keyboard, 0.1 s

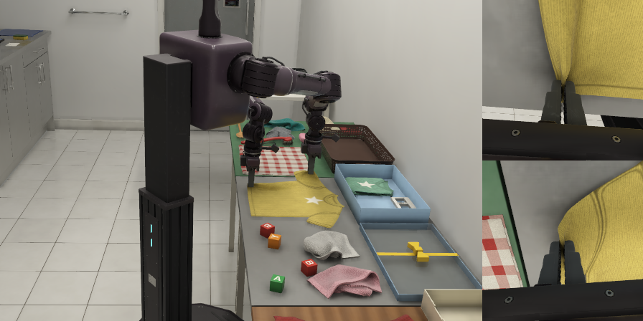R 313 846 2072, 0 100 0, 7 0 -100, 4. L 75 875 1988, 0 100 0, 6 0 -100, 3. Base. Camera 1705, 2 37 93, 100 -4 0

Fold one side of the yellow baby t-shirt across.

R> r8 s3 z2 L> d1 r3 s1 x3
